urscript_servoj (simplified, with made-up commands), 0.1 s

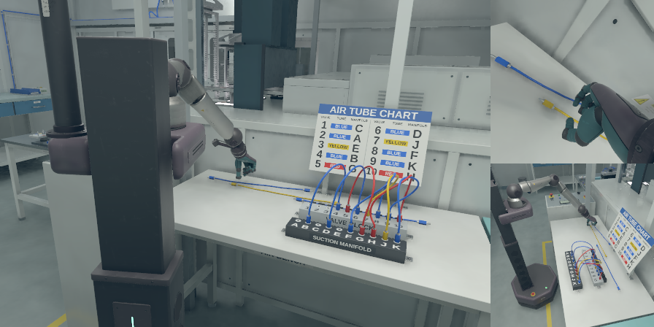R joints -8 89 -38 65 108 16 -65, 693 -154 46, -3 -2 -100, 93 -38 -2, 15, tips 18 26 107, 17 68 108, 6 43 74, -10 40 67, -21 39 60. Torso joints 882. Base. Camera -752 -289 554, 95 8 -29, 9 -100 2
servoj([-0.1439, 1.5530, -0.6663, 1.1344, 1.8918, 0.2754, -1.1412])
rq_move(216)
set_thumb([0.018, 0.026, 0.107])
set_index([0.017, 0.068, 0.108])
set_middle([0.006, 0.043, 0.074])
set_ring([-0.010, 0.040, 0.067])
set_little([-0.021, 0.039, 0.060])
set_torso([0.882])
set_base([0.000, 0.000, 0.0000])

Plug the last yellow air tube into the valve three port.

servoj([-0.1556, 1.5505, -0.6731, 1.1185, 1.9947, 0.3426, -1.2002])
rq_move(217)
set_thumb([0.018, 0.026, 0.106])
set_middle([0.006, 0.044, 0.075])
set_torso([0.879])
set_base([0.000, 0.000, 0.0004])
